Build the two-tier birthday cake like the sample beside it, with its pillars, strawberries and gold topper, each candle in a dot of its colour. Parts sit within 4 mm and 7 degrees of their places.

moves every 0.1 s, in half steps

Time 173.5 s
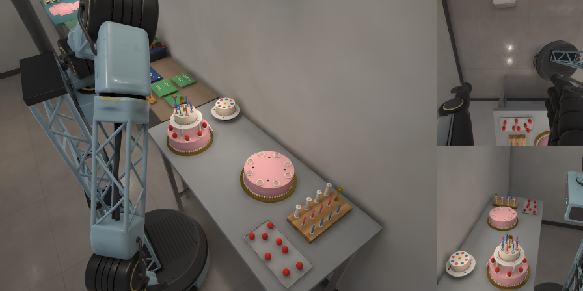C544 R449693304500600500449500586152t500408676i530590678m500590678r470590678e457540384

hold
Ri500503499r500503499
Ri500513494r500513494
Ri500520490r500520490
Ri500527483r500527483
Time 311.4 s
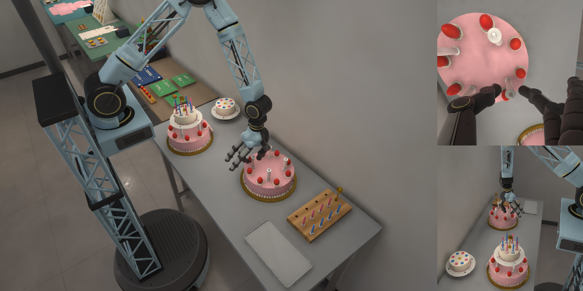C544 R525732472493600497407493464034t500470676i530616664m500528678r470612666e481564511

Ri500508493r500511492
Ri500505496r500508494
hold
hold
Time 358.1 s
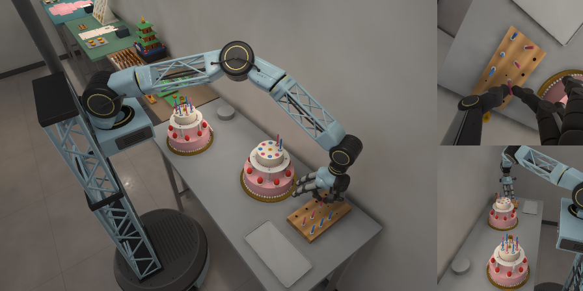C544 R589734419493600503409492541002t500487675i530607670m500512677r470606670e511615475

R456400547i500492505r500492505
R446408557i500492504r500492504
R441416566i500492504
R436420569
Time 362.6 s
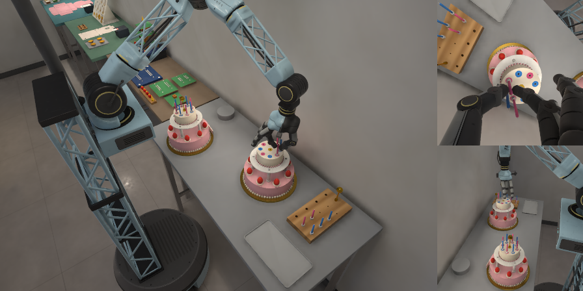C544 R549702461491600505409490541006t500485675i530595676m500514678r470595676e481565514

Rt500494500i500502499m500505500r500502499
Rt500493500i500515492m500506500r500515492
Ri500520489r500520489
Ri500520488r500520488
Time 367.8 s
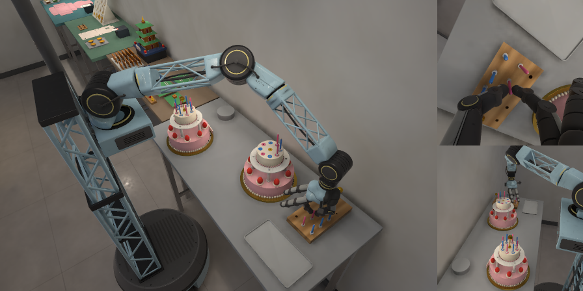C544 R581746409492600503409492541004t500485676i530622659m500513678r470625657e511617472

Rt500503499i500501499m500493497r500497503
Rt500506497i500496503m500488495r500493506
Rt500507497i500493506m500488495r500493506
R500492500t500508497i500492506m500487495r500492506
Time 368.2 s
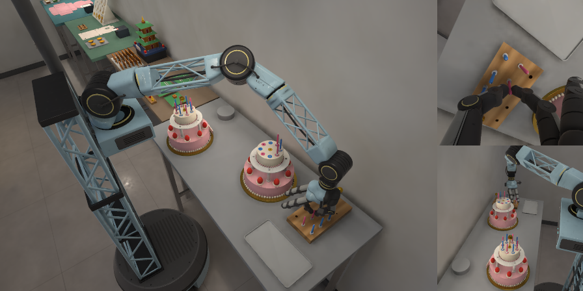C544 R581746409492600503409492541002t500486675i530615665m500511678r470618662e511617472

R500478500i500494504r500492506
R492454504i500495503m500488495r500492506
R479432511i500494504r500492505e486434517
R463418522i500493504r500492505
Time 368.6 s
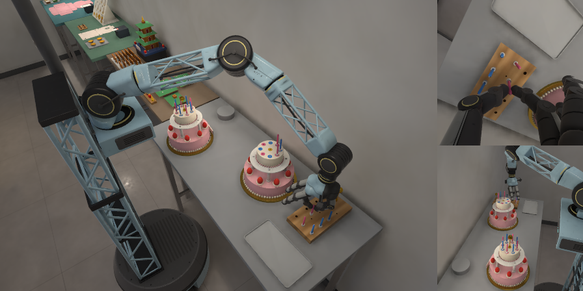C544 R578736411493600503409492541002t500486675i530608670m500511678r470608669e510609474

R447416532i500493504r500492505
R436420544r500492505
R432424551i500495502r500493503
R431428555
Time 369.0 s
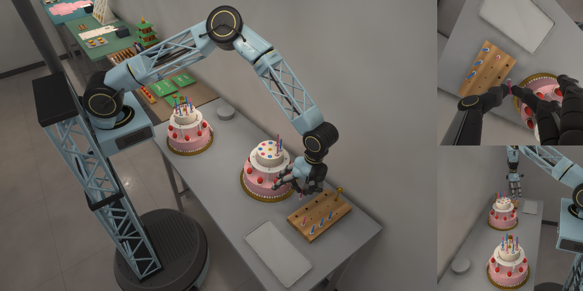C544 R566720419494600503409493541002t500486675i530600674m500511678r470599675e503590484

R433432559i500496502r500497501
R434434565i500495502r500497502
R437434570
R441438576
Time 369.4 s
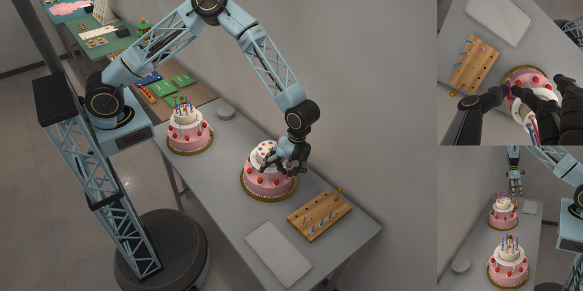C544 R554708431494600503409493541002t500486675i530595676m500511678r470596676e492573496

R446440579
R450444583e438438553
R457446588
R460450593
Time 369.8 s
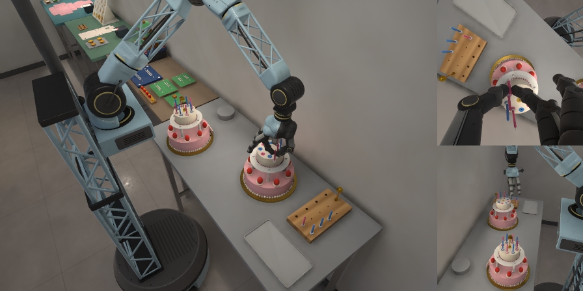C544 R543696449493600503409493541002t500486675i530594676m500511678r470595677e479560508

R466456598
R473466603
R479478605
R485498595
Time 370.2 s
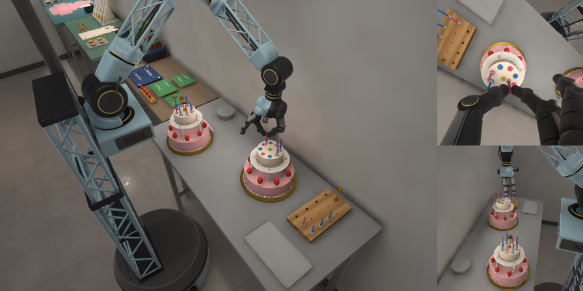C544 R538690470493600503409492541002t500486675i530594676m500511678r470595677e467552519

R492520572
R496534540
R499532517
R499518504
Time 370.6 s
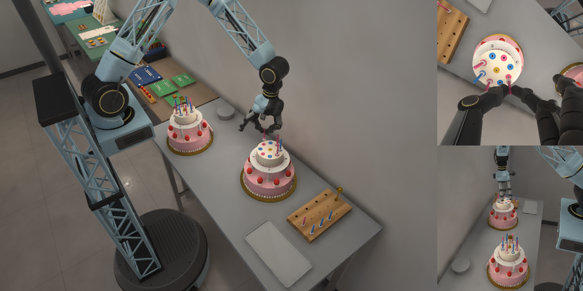C544 R537695478492600503409492541002t500486675i530594676m500511678r470595677e465554525

hold
R498502499
hold
hold
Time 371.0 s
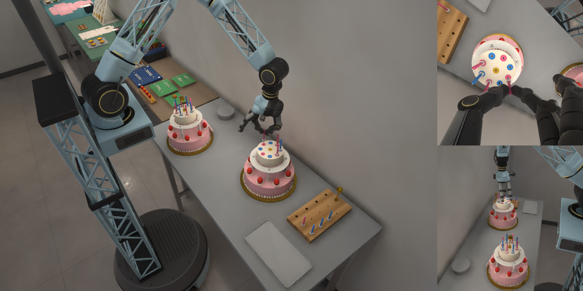C544 R537696478492600503409492541002t500486675i530594676m500511678r470595677e466555525

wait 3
R500502500
R500506500503500500500
R498508499504500498500
R498510499
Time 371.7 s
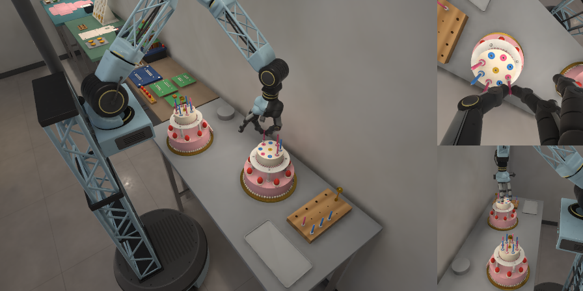C544 R537697478493600505409492541002t500486675i530594676m500511678r470595677e466555524

R498510499
R499510502
R500510500
R500510500
